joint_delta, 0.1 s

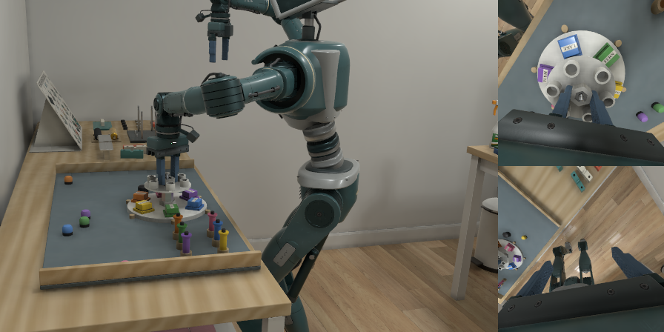R joints 138 42 -108 106 -52 96 -120, 378 -174 389, 0 0 -100, 0 -100 0, 110. L joints 88 85 -103 128 -100 79 18, 321 347 99, 0 1 -100, 43 90 0, 33. Torso joints 401. Base. Camera -329 1688 557, 29 -92 -27, -95 -31 4

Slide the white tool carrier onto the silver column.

L499500499502499499505515 B500500500
